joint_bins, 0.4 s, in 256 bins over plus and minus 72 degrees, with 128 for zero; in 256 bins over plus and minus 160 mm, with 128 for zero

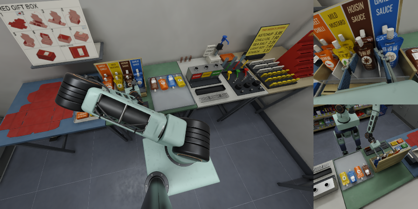R joints -63 69 -32 122 26 -61 -148, 591 216 117, 94 14 -32, 15 -99 0, 60. Torso joints 437. Base. Camera -15 121 757, 49 -10 -87, -20 -98 0

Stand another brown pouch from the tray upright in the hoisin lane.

126 127 129 132 129 126 129 110 128 128 128 128
